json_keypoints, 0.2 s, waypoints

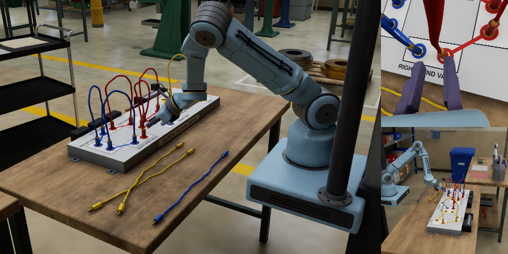R 596 100 108, 73 28 -62, 37 -93 1, 26. Base. Camera -180 1164 685, 46 -79 -42, -86 -50 1
{"arm": {"points": [508.0, 65.6, 182.4, 587.3, 121.0, 107.9, 604.1, 78.7, 108.2]}, "base": [0.0, 0.0, 0.000]}

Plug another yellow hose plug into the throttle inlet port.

{"arm": {"points": [504.8, 50.6, 235.0, 555.3, 111.4, 141.9, 580.7, 73.6, 142.2]}, "base": [-0.1, 0.0, 0.000]}
